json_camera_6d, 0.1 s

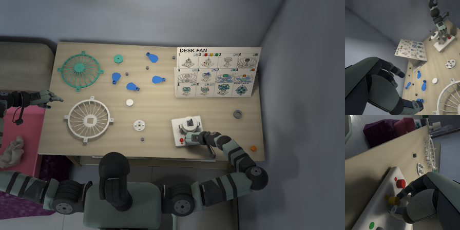R 91 121 1612, -5 -1 100, -100 -3 -5, 7, tips 13 25 104, 13 54 105, 6 37 56, -9 35 50. L -503 -49 1353, 31 21 93, -88 42 20, 35, tips 13 -6 104, 13 -72 105, 6 -37 62, -9 -34 55. Base. Camera 1580, 5 -36 -93
{"right": {"position": [0.091, 0.121, 1.612], "rotation": [-0.027, 1.000, 0.005, -0.999, -0.027, -0.047], "gripper": 0.007, "thumb": [0.013, 0.025, 0.104], "index": [0.013, 0.054, 0.105], "middle": [0.006, 0.037, 0.056], "ring": [-0.009, 0.035, 0.050]}, "left": {"position": [-0.503, -0.049, 1.353], "rotation": [0.350, 0.882, -0.315, -0.883, 0.423, 0.205], "gripper": 0.035, "thumb": [0.013, -0.006, 0.104], "index": [0.013, -0.072, 0.105], "middle": [0.006, -0.037, 0.062], "ring": [-0.009, -0.034, 0.055]}, "base": [0.000, 0.000, 0.000]}

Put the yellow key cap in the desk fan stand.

{"right": {"position": [0.092, 0.120, 1.612], "rotation": [-0.029, 1.000, 0.001, -0.998, -0.029, -0.047], "gripper": 0.000, "thumb": [0.014, 0.032, 0.103], "index": [0.014, 0.048, 0.104], "middle": [0.005, 0.037, 0.055], "ring": [-0.009, 0.034, 0.050]}, "left": {"position": [-0.503, -0.049, 1.353], "rotation": [0.350, 0.882, -0.315, -0.883, 0.423, 0.205], "gripper": 0.035, "thumb": [0.013, -0.006, 0.104], "index": [0.013, -0.072, 0.105], "middle": [0.006, -0.037, 0.062], "ring": [-0.009, -0.034, 0.055]}, "base": [0.000, 0.000, 0.000]}
